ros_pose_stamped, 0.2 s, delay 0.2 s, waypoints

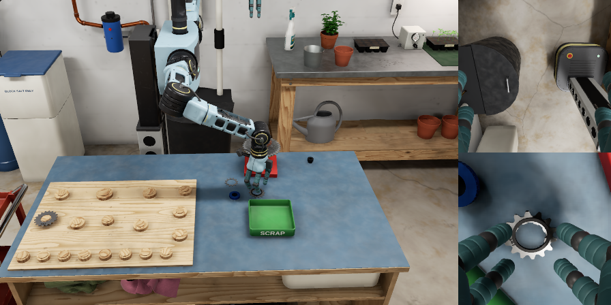R 364 -515 40, 0 0 -100, 52 85 0, 37, tips 19 -26 131, 19 26 131, -19 26 131, -19 -27 131. L 383 421 398, 0 0 -100, 0 -100 0, 112, tips 19 66 131, 19 -66 131, -19 -66 131, -19 66 131. Base. Camera 262 -1739 1031, 0 82 -57, 100 0 0
right_pose: {position: {x: 0.3637, y: -0.5150, z: 0.0398}, orientation: {x: -0.272, y: -0.962, z: -0.002, w: 0.001}}
right_gripper: {position: 0.0367}
right_thumb: {thumb_x: 0.0190, thumb_y: -0.0265, thumb_z: 0.1309}
right_index: {index_x: 0.0186, index_y: 0.0264, index_z: 0.1312}
right_middle: {middle_x: -0.0186, middle_y: 0.0260, middle_z: 0.1312}
right_ring: {ring_x: -0.0186, ring_y: -0.0270, ring_z: 0.1314}
left_pose: {position: {x: 0.3827, y: 0.4210, z: 0.3979}, orientation: {x: 1.000, y: 0.001, z: -0.001, w: 0.000}}
left_gripper: {position: 0.1117}
left_thumb: {thumb_x: 0.0186, thumb_y: 0.0661, thumb_z: 0.1311}
left_index: {index_x: 0.0186, index_y: -0.0661, index_z: 0.1310}
left_middle: {middle_x: -0.0186, middle_y: -0.0661, middle_z: 0.1310}
left_ring: {ring_x: -0.0186, ring_y: 0.0661, ring_z: 0.1310}
base: {forward: 0.0000, left: 0.0000, turn_left: 0.000}

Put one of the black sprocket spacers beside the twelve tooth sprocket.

right_pose: {position: {x: 0.3615, y: -0.5179, z: 0.0234}, orientation: {x: -0.272, y: -0.962, z: -0.002, w: 0.001}}
right_gripper: {position: 0.0265}
right_thumb: {thumb_x: 0.0190, thumb_y: -0.0215, thumb_z: 0.1309}
right_index: {index_x: 0.0186, index_y: 0.0214, index_z: 0.1312}
right_middle: {middle_x: -0.0186, middle_y: 0.0210, middle_z: 0.1312}
right_ring: {ring_x: -0.0186, ring_y: -0.0210, ring_z: 0.1314}
left_pose: {position: {x: 0.3831, y: 0.4212, z: 0.3977}, orientation: {x: 1.000, y: 0.001, z: -0.001, w: 0.001}}
base: {forward: 0.0001, left: -0.0001, turn_left: 0.001}
